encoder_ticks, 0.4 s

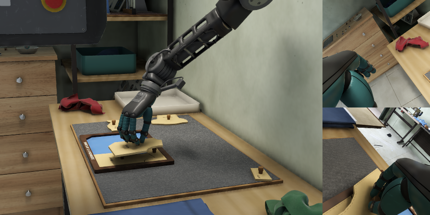R joints 38 90 -91 127 -79 46 81, 175 -296 77, -2 0 -100, -46 89 0, 6, tips 16 39 123, 22 60 124, 4 59 122, -12 69 122. L joints 26 -9 -37 119 -15 -115 29, 459 -4 332, 0 0 -100, -100 0 0, 96, tips 15 12 123, 21 -106 124, 4 -106 125, -13 -107 122. Torso joints 441. Base. Camera -971 -9 478, 93 -29 -25, -29 -96 1
2481,3067,1015,3497,1151,2576,2970,6,16,39,123,22,60,124,4,59,122,-12,69,122,2342,1947,1625,3407,1874,740,2381,96,15,12,123,21,-106,124,4,-106,125,-13,-107,122,441,0,0,2048

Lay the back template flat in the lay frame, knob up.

2600,2934,1018,3372,1204,2659,3019,0,15,44,122,21,57,122,5,56,120,-13,69,122,2342,1947,1626,3407,1875,741,2381,96,15,12,123,21,-106,124,4,-106,125,-13,-107,122,441,0,0,2048
